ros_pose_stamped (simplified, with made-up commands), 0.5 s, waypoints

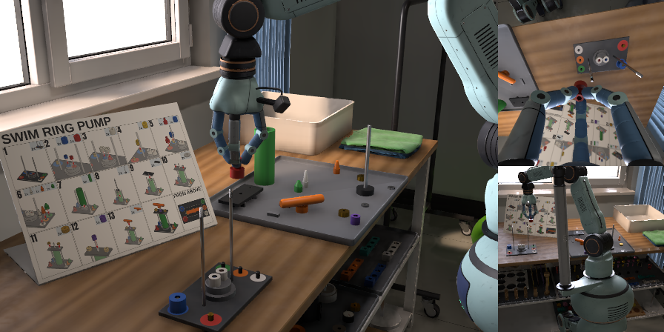R 447 231 245, 3 -5 -100, 73 68 -1, 8, tips 0 -13 145, 9 5 145, -11 6 144. Base. Camera 119 1156 565, 30 -90 -32, -95 -31 0
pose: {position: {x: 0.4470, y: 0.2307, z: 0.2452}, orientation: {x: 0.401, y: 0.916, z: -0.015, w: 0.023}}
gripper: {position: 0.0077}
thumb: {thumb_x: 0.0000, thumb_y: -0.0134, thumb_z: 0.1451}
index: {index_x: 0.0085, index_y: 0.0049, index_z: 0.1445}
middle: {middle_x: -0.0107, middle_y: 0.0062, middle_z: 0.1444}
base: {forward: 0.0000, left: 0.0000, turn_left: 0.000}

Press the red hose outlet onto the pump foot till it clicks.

pose: {position: {x: 0.4493, y: 0.3549, z: 0.2395}, orientation: {x: 0.407, y: 0.913, z: -0.015, w: 0.023}}
gripper: {position: 0.0000}
thumb: {thumb_x: 0.0000, thumb_y: -0.0039, thumb_z: 0.1401}
index: {index_x: -0.0032, index_y: -0.0017, index_z: 0.1374}
middle: {middle_x: 0.0012, middle_y: -0.0014, middle_z: 0.1372}
